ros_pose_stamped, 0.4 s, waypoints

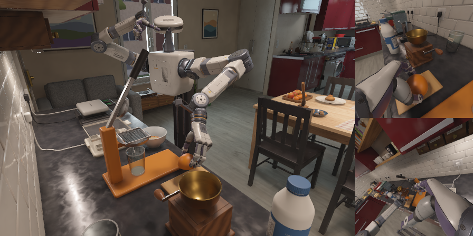R 310 110 529, 5 92 -38, 99 -9 -8, 96, tips 15 -12 123, 21 106 124, 4 106 125, -13 107 122, -28 104 102. L 595 570 93, 46 -18 -87, -40 -92 -2, 59, tips 15 -10 125, 24 -83 126, 6 -84 125, -10 -41 58, -21 -40 53. Base. Camera 1092 946 516, -70 -60 -39, -64 77 -3
right_pose: {position: {x: 0.3100, y: 0.1099, z: 0.5291}, orientation: {x: -0.629, y: -0.544, z: -0.386, w: 0.399}}
right_gripper: {position: 0.0960}
right_thumb: {thumb_x: 0.0149, thumb_y: -0.0120, thumb_z: 0.1231}
right_index: {index_x: 0.0211, index_y: 0.1056, index_z: 0.1242}
right_middle: {middle_x: 0.0039, middle_y: 0.1063, middle_z: 0.1253}
right_ring: {ring_x: -0.0126, ring_y: 0.1067, ring_z: 0.1216}
right_little: {little_x: -0.0281, little_y: 0.1044, little_z: 0.1022}
left_pose: {position: {x: 0.5950, y: 0.5699, z: 0.0933}, orientation: {x: 0.945, y: -0.202, z: 0.254, w: 0.041}}
left_gripper: {position: 0.0590}
left_thumb: {thumb_x: 0.0148, thumb_y: -0.0095, thumb_z: 0.1246}
left_index: {index_x: 0.0239, index_y: -0.0829, index_z: 0.1257}
left_middle: {middle_x: 0.0065, middle_y: -0.0841, middle_z: 0.1253}
left_ring: {ring_x: -0.0095, ring_y: -0.0406, ring_z: 0.0581}
left_little: {little_x: -0.0212, little_y: -0.0398, little_z: 0.0528}
base: {forward: 0.0000, left: 0.0000, turn_left: 0.000}

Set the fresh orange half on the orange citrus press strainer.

right_pose: {position: {x: 0.3099, y: 0.1096, z: 0.5292}, orientation: {x: -0.629, y: -0.544, z: -0.386, w: 0.399}}
left_pose: {position: {x: 0.5772, y: 0.5010, z: 0.1666}, orientation: {x: 0.945, y: -0.202, z: 0.253, w: 0.042}}
left_gripper: {position: 0.0445}
left_thumb: {thumb_x: 0.0155, thumb_y: -0.0242, thumb_z: 0.1235}
left_index: {index_x: 0.0236, index_y: -0.0776, index_z: 0.1255}
left_middle: {middle_x: 0.0064, middle_y: -0.0753, middle_z: 0.1240}
left_ring: {ring_x: -0.0101, ring_y: -0.0415, ring_z: 0.0570}
left_little: {little_x: -0.0210, little_y: -0.0404, little_z: 0.0520}
